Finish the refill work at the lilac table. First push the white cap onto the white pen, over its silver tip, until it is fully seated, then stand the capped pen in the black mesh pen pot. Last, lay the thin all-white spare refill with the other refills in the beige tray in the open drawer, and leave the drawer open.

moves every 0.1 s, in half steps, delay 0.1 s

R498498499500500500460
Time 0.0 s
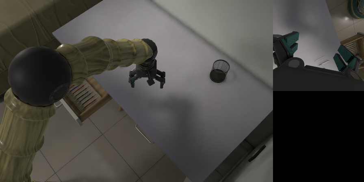C561 R492736392500600500400500507112e443599317

R496502505500502500460
R491506516500504500460
R480512533500510500460
R469516552500516500467
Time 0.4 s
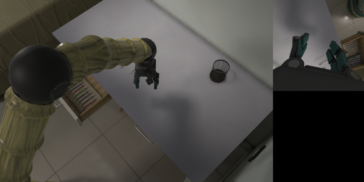C561 R491737395500600500400500510063e442599319

R459522569500522500500
R451530583500528500500
R447534590501530498500
R444534593501530498500
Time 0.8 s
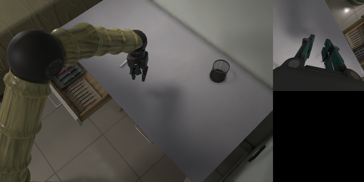C561 R482743411500600500404500528034e435604333

R444534593500532500500
R446534594502532501500
R446534594503530499500
R446534594503530499500
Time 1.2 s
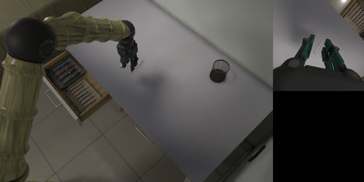C561 R470751432500600499413500550034e424613352

R449544587502528501500
R456560577502526501500
R469572554503518499500
R482576529503510499500
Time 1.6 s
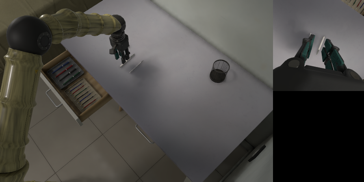C561 R459762450500600499425500567034e414627368

R493560510
R499538502
R500518500500500500500
R500506500
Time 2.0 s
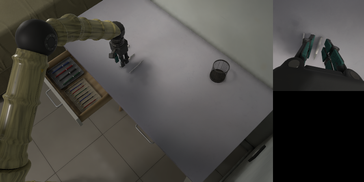C561 R457774453500600500427500569034e413636374

hold
hold
hold
hold
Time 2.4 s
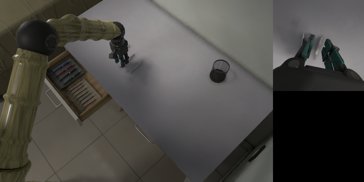C561 R458775453500600500427500569034e414637375

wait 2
R496508500
R493520501
R490532502
R489538504
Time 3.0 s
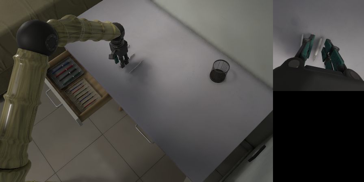C561 R457777453500600500427500569034e414638375

R493532501
R497522501
hold
R498504499
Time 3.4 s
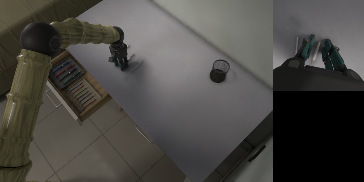C561 R456784453500600500427500569034e414643378

R498500499500500500466
hold
hold
hold
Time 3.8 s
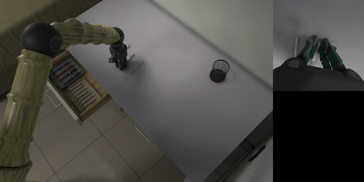C561 R455784453500600500427500569010e414643378

hold
R500498500
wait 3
R500486500
R496470500
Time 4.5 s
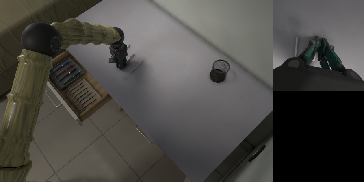C561 R456784453500600499427500569009e414643378

R474456503500504500500
R449452510499506502500
R420468516497510503500
R405492520496512505500
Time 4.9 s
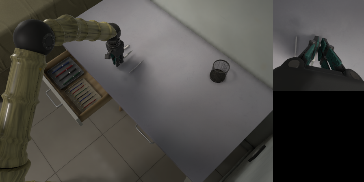C561 R450776454499600500429500570009e409637376

R425516520496510505500
R456530515497506503500
R484534510499504502500
R499530506
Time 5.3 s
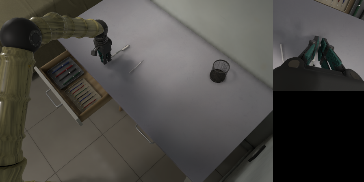C561 R434778458497600496434501575009e400639379

R504516502
hold
hold
R498498499
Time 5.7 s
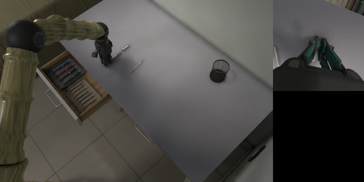C561 R434782459496600497435500576009e400643381

hold
hold
R499502511
R501504518
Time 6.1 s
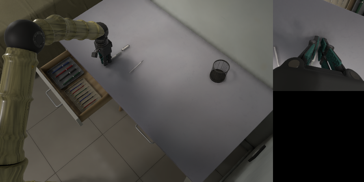C561 R434782459497600497435500576009e400642381

R508504521
R516500518
R520498518
R520498518
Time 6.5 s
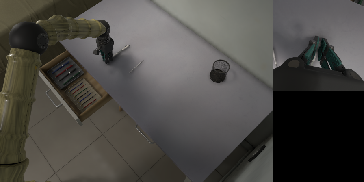C561 R437783464496600496435500576009e401646382

R520498518
R521500516
R521502516
R520500518
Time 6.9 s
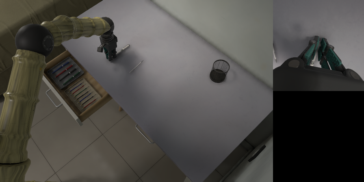C561 R441783468496600497435500576009e404650384

R518500517
R514500513
R508500506
hold
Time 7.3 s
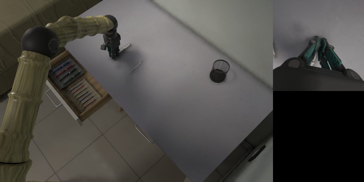C561 R445783471496600497435500576009e407654385

hold
hold
R503494497494494499500
R508490493488486497500
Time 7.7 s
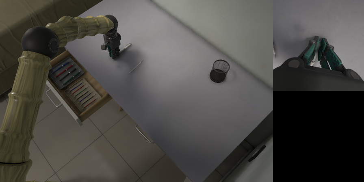C561 R445783471497600496434501576009e407654385

R515488487483478494500
R520488485477472492500
R525486485472466489500
R526486486468462488500
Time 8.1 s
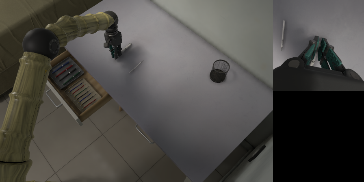C561 R449780468503598482422514561009e406658386

R527482488469462486500
R530480492469462486500
R528478497468462488500
R529478500468462488500
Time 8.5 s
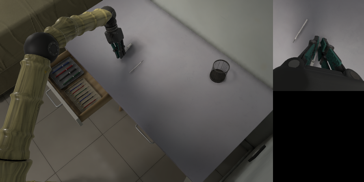C561 R456776466521591463411533531009e402667390

R530478503468462488500
R528478506468462488500
R526478510468460488500
R524478515469460486500
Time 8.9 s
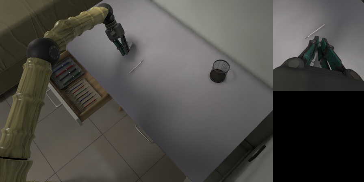C561 R463771467540578451410544495009e399677393

R522476519469462486500
R521476521468462488500
R520476523468460488500
R517476525469460486500
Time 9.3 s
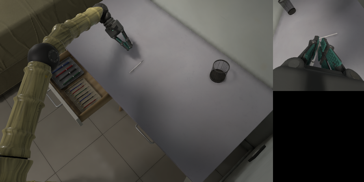C561 R468766471561561450421546459009e395686394

R513478528469460486500
R511480534468460488500
R510482535468460488500
R508484535470462488500
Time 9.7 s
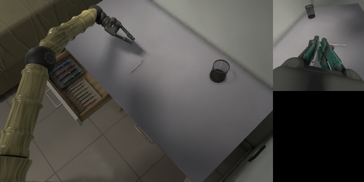C561 R471761478580544458442538428009e390692396

R503482537470460488500
R498484537468460488500
R496488538468460488500
R495492540470460488500
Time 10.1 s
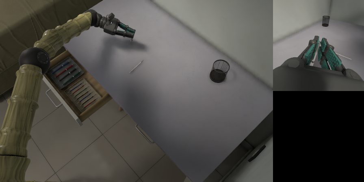C561 R471758486593528475469523408009e383694396

R493492534472464489500
R491494529476468491500
R490498522481474493500
R492500516487482494500
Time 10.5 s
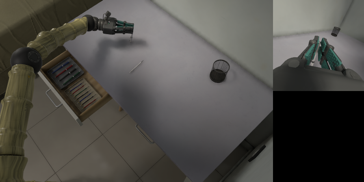C561 R470757493598517495495504400009e375693396

R496502509493490497500
R497506501498496499500
hold
hold
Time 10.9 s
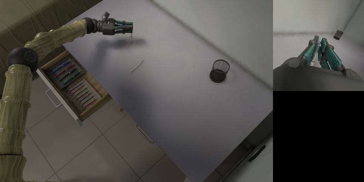C561 R469757495599515501501500400009e371693396

hold
hold
R500502500
R500506500
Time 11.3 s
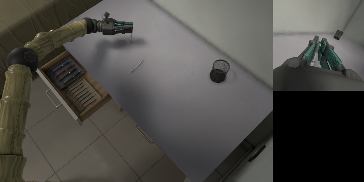C561 R469757495599515501501500400009e371693396

R498508499
R498510499
R497510501
hold
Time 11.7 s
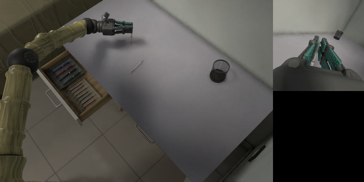C561 R469758495599515501501500400009e372694396

hold
hold
R498496499
R498480499
R500450500
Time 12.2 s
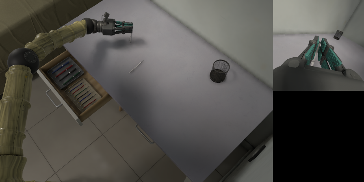C561 R469758495599515501501500400009e371693396

R503420497
R519404487499498502500
R539404478
R565426464499496502500
